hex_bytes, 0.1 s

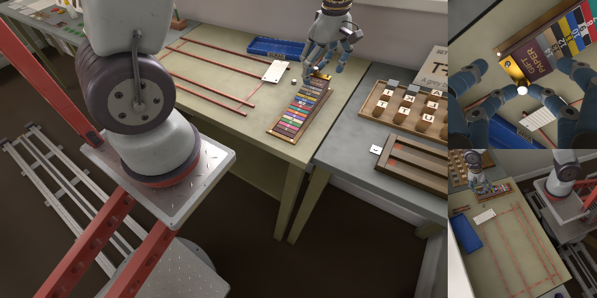R 223 370 539, 1 100 0, -93 1 -36, 83, tips 19 -49 147, 18 50 147, -18 14 145, -18 -13 145. Base. Camera 1225, -9 78 61, 99 11 0

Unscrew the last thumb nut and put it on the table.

7FF8017F980080080057C800800800800800800800800800800800800800800800
